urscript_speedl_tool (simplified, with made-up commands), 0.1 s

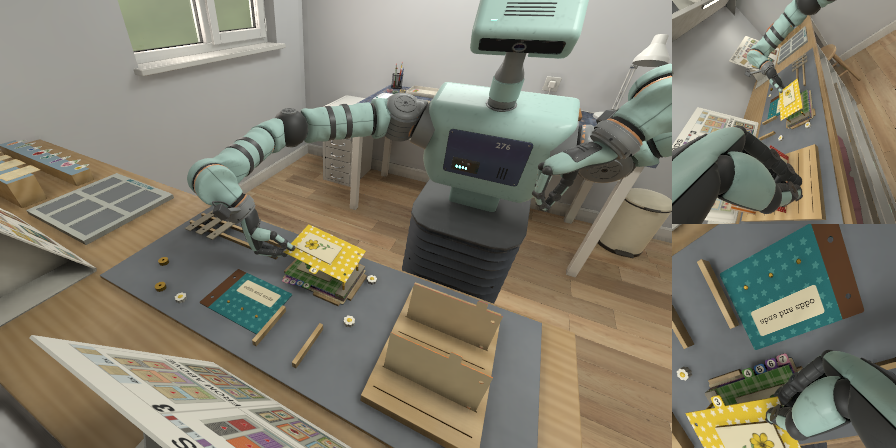R -89 441 520, 96 25 -15, -24 97 4, 0, tips 13 34 103, 17 42 105, 3 41 105. L 366 293 478, 0 100 0, 100 0 6, 0, tips 12 -34 104, 18 -42 105, 4 -41 105. Base. Camera 1345, 1 58 81, 100 -2 0

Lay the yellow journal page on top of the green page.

right: speedl(in_tool([-0.007, 0.027, 0.010, -0.10, 0.04, -0.15]), a=5)
right: rq_move(255)
right: set_thumb([0.000, 0.000, 0.000])
right: set_index([0.000, 0.000, 0.000])
right: set_middle([0.000, 0.000, 0.000])
left: speedl(in_tool([0.000, 0.000, 0.000, 0.00, 0.00, 0.00]), a=5)
left: rq_move(255)
left: set_thumb([0.000, 0.000, 0.000])
left: set_index([0.000, 0.000, 0.000])
left: set_middle([0.000, 0.000, 0.000])
set_base([0.000, 0.000, 0.00])
